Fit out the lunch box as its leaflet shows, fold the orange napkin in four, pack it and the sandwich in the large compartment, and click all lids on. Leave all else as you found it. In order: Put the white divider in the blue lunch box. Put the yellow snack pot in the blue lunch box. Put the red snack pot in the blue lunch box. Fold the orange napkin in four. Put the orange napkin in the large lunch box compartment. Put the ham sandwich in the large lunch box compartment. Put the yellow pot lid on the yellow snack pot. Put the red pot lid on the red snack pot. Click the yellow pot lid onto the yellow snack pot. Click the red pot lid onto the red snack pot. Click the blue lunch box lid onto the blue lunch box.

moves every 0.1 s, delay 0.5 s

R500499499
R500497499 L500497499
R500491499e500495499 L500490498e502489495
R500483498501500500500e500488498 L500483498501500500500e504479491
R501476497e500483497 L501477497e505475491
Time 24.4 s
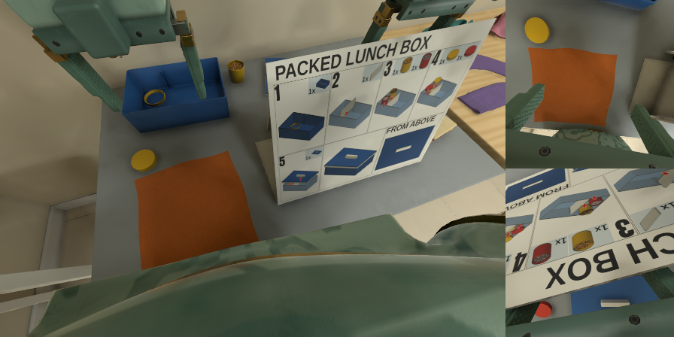C566 R565558331500600499402500479110e620509284 L466548297500600500598500521110e401489264 E488565

R501473498e498480498 L501473498e505475491
R500476500e498480498 L500477500e504477492
R500478500e498480498 L500479500e504479493
R500482500e498482498 L500481499e503481495
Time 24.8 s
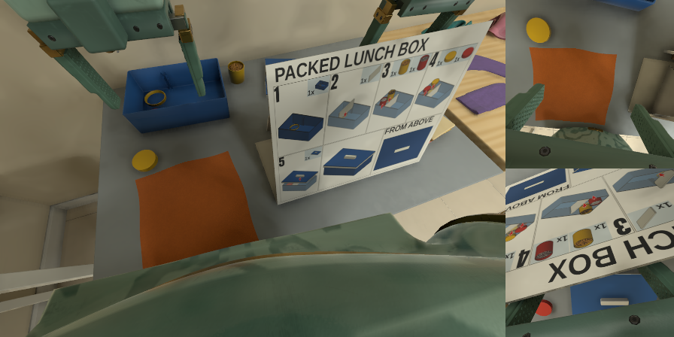C566 R565557332500600499402500479110e620511284 L466547298500600500598500521110e402489263 E488565

R500481500e498481498 L500480499e503480495
R500480500e498480498 L500480500e503480495
R500480500e498480498 L500481500e503481496
R500480500e498481498 L500481500e503481496
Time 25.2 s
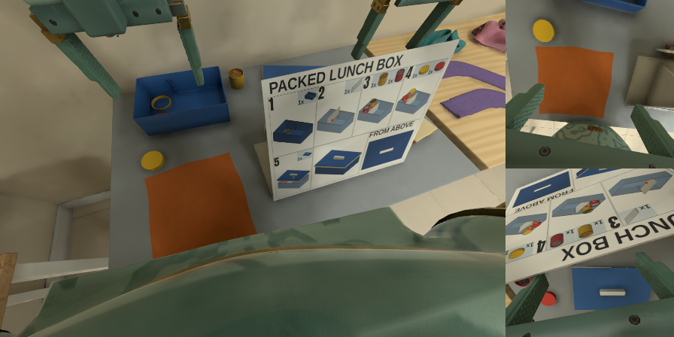C566 R564555336500600500402500479110e618512288 L465546302500600501598500521110e403488264 E488565

R500482500e498482499 L500482501e503481497
R499488500e498485500 L500488501e502484499
R499496500499500500500e499494501 L499495501499500500500
hold
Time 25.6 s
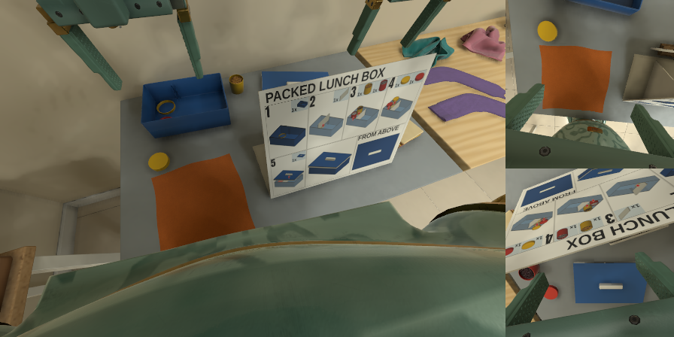C566 R563556341500600500402500479110e616511292 L464547307500600501598500521110e404487266 E488565

L500500500500500500500
hold
hold
hold
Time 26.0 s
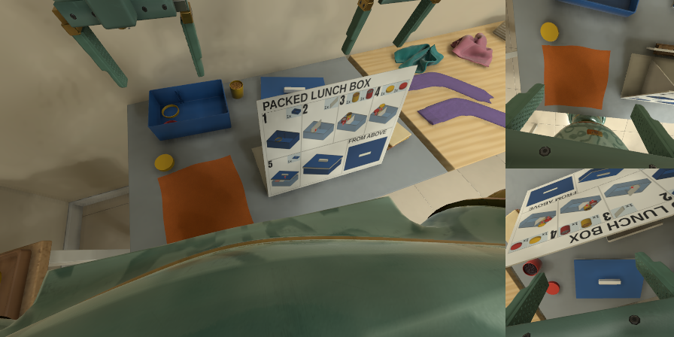C566 R562558344500600499402500479110e614513295 L463549310500600500598500521110e404489268 E488565

R500499500 B502495493
B507485481
B512473467
B515463455
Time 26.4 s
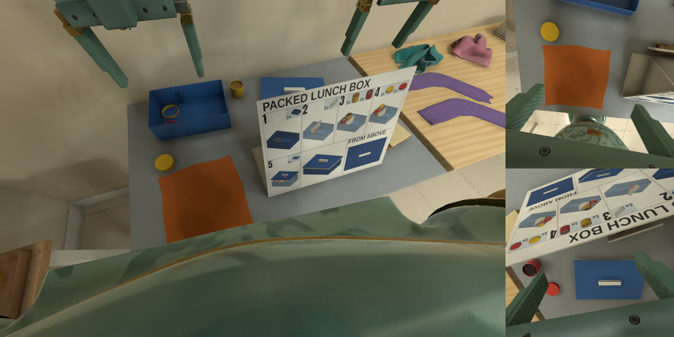C566 R562559344500600499402500479110e614513295 L463549310500600500598500521110e404488268 E488565

B517456446
B519451440
L501499499 B520451440
B519453442
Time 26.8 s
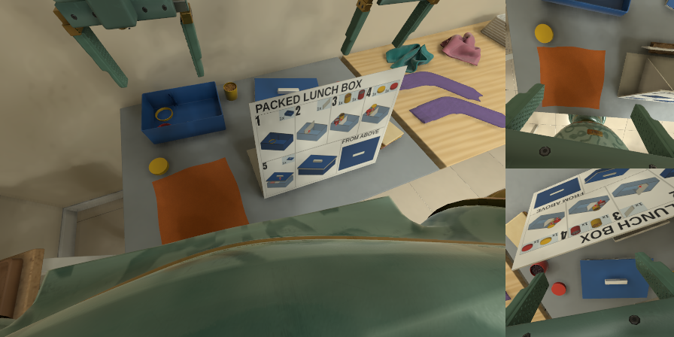C566 R563558344501600499402501479110e613513296 L463549310501600500598499521110e403488267 E488565

B517457447
B514464456
B511474468
R498498498 B506486482
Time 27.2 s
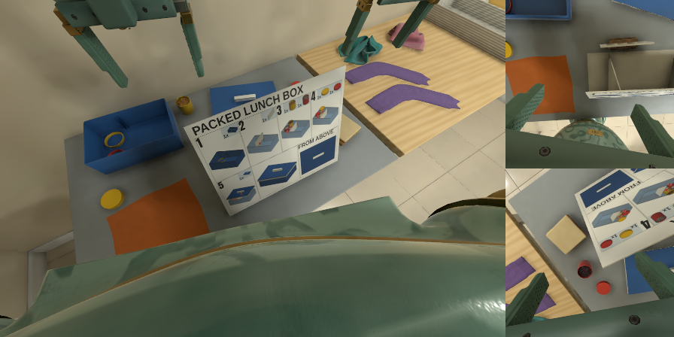C566 R562559344500600499402500479110e614513294 L463549310500600500598500521110e404488268 E488565

hold
hold
hold
hold
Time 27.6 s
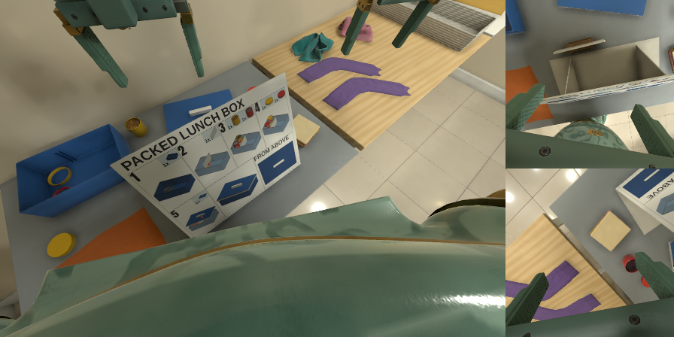C566 R562559344500600499402499479110e613513294 L463549310500600500598500521110e403488268 E488565

hold
hold
hold
hold
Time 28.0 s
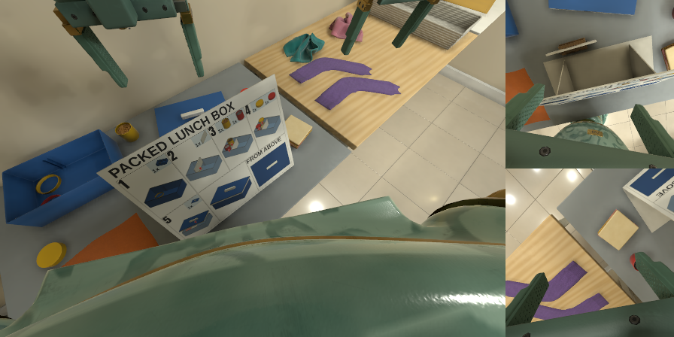C566 R562558344500600499402500479110e615513295 L463549310500600500598500521110e405488269 E488565

hold
E501499
E516491
E541477
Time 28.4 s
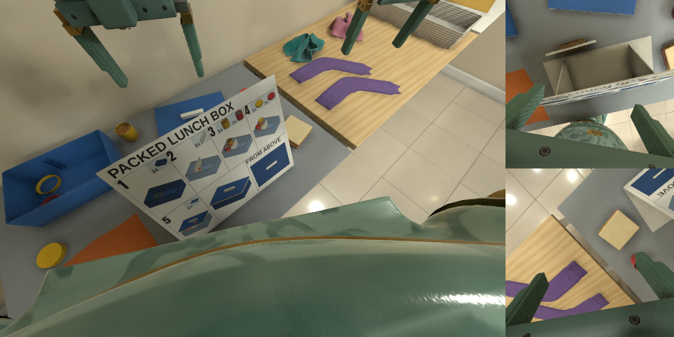C566 R562558344500600499402500479110e614513295 L463549310500600500598500521110e404488268 E488565

E564464
E570460
E553470
hold
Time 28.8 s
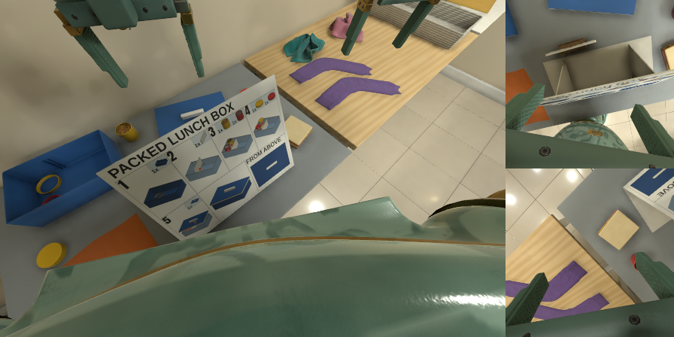C566 R563559344500600499402500479110e614513294 L463549310500600500598500521110e404488269 E488565

hold
hold
hold
hold
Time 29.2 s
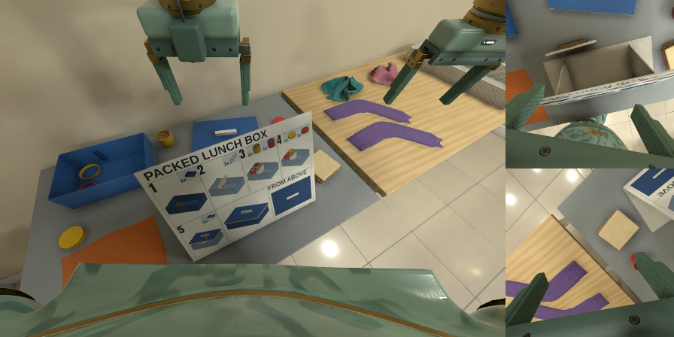C557 R589561323500600499400500504110e626516261 L484552315500600500600500496110e416491289 E503557

hold
L495503502500505500497
L489506504500511500492
L485509506500515500500
L483511508500517500496
L483511508500518500500
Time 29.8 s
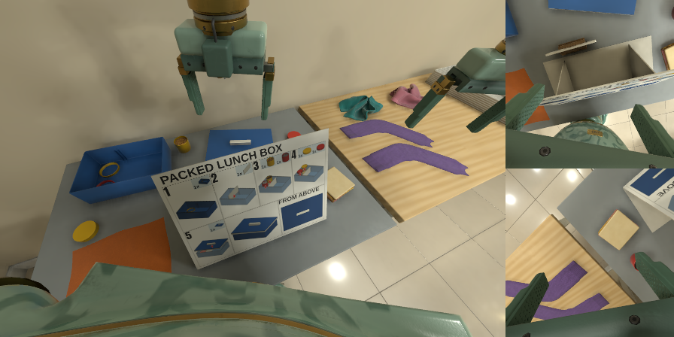C555 R595562316500600499401500511110e628516252 L490553315500600500599500489110e420492295 E507554

L483511508500518500495
L482512508500518500500
L482512508500519500495
L482511508501518500500
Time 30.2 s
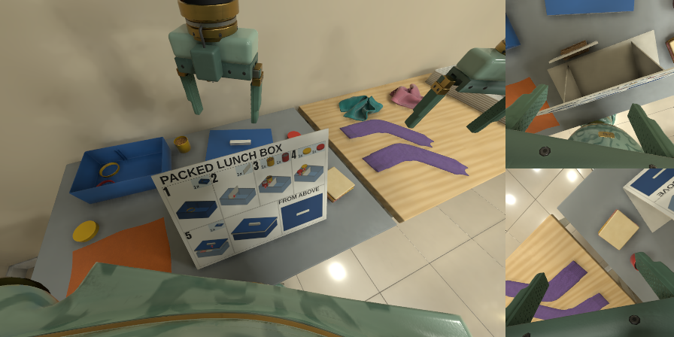C555 R595562316500600499401500511110e628516252 L486555317500600500597500474102e416496296 E507554

L483512508501518500496
L484513507500518500500
L486513506500518500495
L487514506500519501500
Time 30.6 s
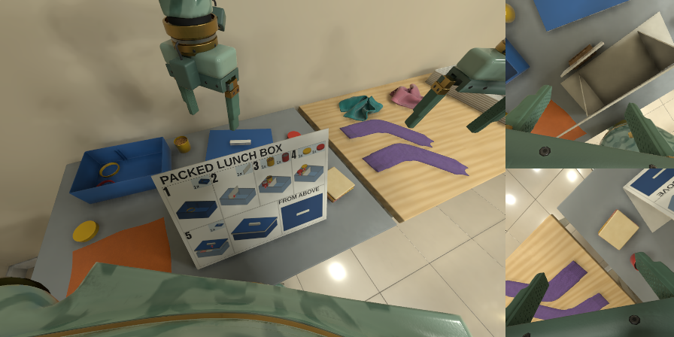C555 R595562316500600499401500511110e628516252 L478561321500600500586499448093e409504298 E507554

L488515505500518501496
L489517504501517500500
L488521504500516500500
L488533503500509500500
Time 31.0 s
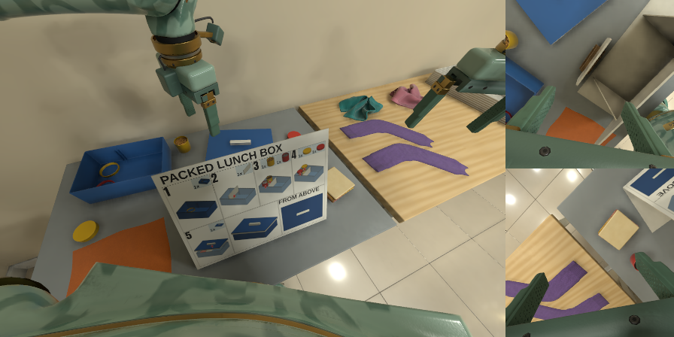C555 R595562316500600499401500511110e628516252 L470566324501600500568499426084e402512299 E507554

L489545502
L494550500
L499551497
L501550495
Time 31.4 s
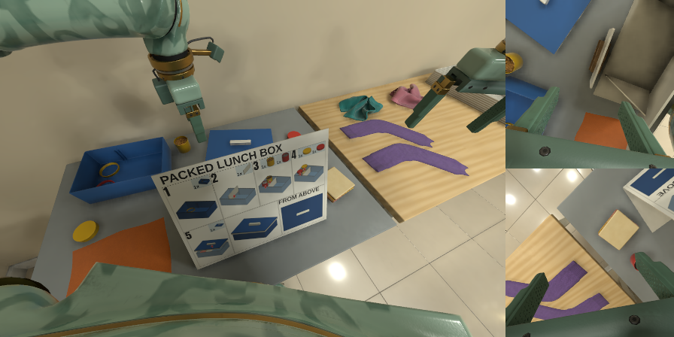C555 R595562316500600499401500511110e628516252 L465573327500600500544500410075e398520299 E507554

L502546496
L501536497
L501525497
L501513498
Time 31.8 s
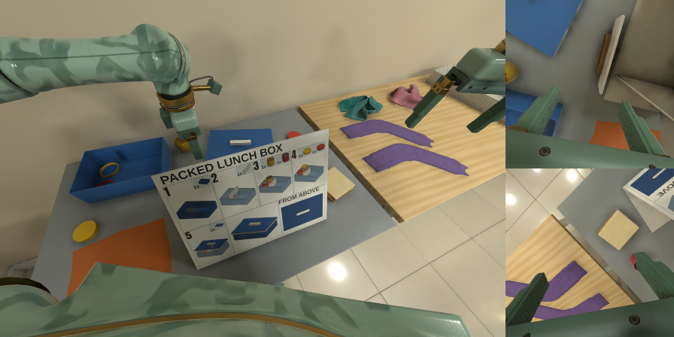C555 R595562316500600499401500511110e628516252 L461592328500600500537500407075e395532299 E507554

hold
hold
hold
hold
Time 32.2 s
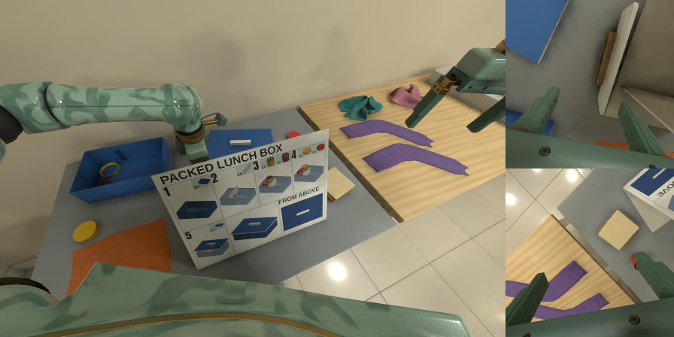C555 R595562316500600499401500511110e628516252 L461614326499600500537500407075e395545300 E507554

L499499499
hold
L500499500
L500499500
hold
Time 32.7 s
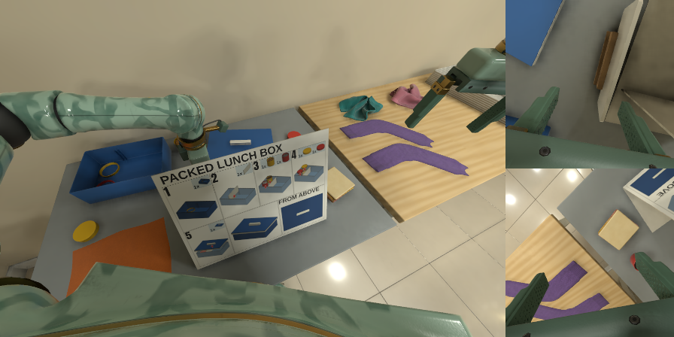C555 R595562316500600499401500511110e628516252 L461616326499600500537500407075e396545300 E507554

hold
L504508494500500499483
L509517489500500499471
L508519488
L506517490500500500489
L504515491
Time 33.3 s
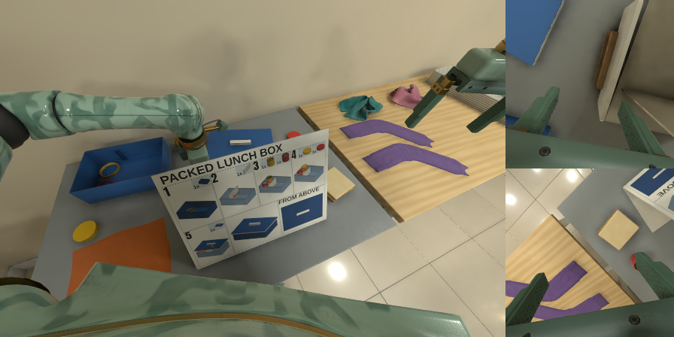C555 R595562316500600499401500511110e628516252 L461616326500600500537500407075e395545300 E507554

L503514493
L501508496
L500502498
hold
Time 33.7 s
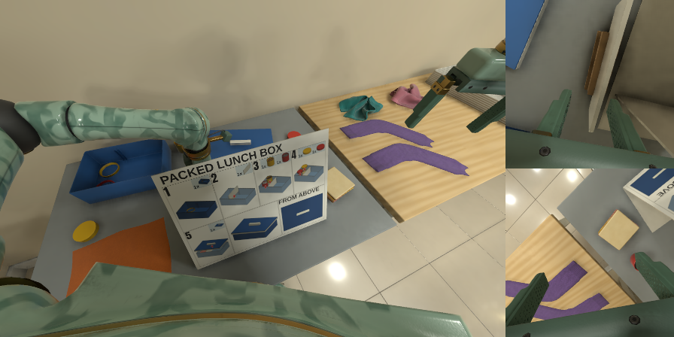C555 R595562316500600499401500511110e628516252 L464622322500600500537500407035e397549300 E507554

L500499500500500500465
L500499500
hold
hold
